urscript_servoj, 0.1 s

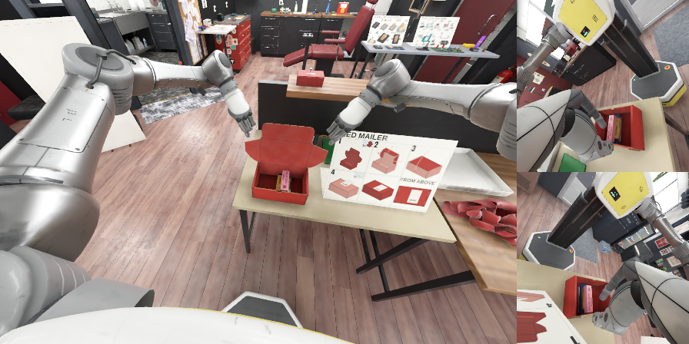R joints 89 48 -103 54 -26 85 41, 690 -176 261, 17 24 -95, -80 60 1, 13, tips 15 30 134, 16 71 135, 7 47 81, -10 43 72. L joints 92 48 -107 56 -25 84 43, 684 164 261, 16 -21 -96, 79 61 0, 14, tips 15 -29 134, 17 -71 135, 7 -47 81, -11 -43 72. Torso joints 732. Base. Head 10 48. Camera 135 14 659, 65 12 -75, 17 -98 0
servoj([1.5586, 0.8428, -1.8036, 0.9407, -0.4600, 1.4905, 0.7157]) # right
rq_move(223) # right
set_thumb([0.015, 0.030, 0.134]) # right
set_index([0.016, 0.071, 0.135]) # right
set_middle([0.007, 0.047, 0.081]) # right
set_ring([-0.010, 0.043, 0.072]) # right
servoj([1.5974, 0.8296, -1.8656, 0.9739, -0.4277, 1.4601, 0.7499]) # left
rq_move(222) # left
set_thumb([0.015, -0.029, 0.134]) # left
set_index([0.017, -0.071, 0.135]) # left
set_middle([0.007, -0.047, 0.081]) # left
set_ring([-0.011, -0.043, 0.072]) # left
set_torso([0.732])
set_base([0.000, 0.000, 0.0000])
set_head([0.1751, 0.8383])

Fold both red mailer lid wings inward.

servoj([1.5672, 0.7794, -1.8256, 0.8671, -0.4688, 1.5360, 0.7153]) # right
rq_move(222) # right
set_index([0.016, 0.072, 0.135]) # right
servoj([1.5885, 0.7817, -1.8740, 0.8909, -0.4277, 1.5124, 0.7056]) # left
set_index([0.016, -0.072, 0.135]) # left
set_ring([-0.011, -0.043, 0.071]) # left
set_base([0.000, 0.000, -0.0002])
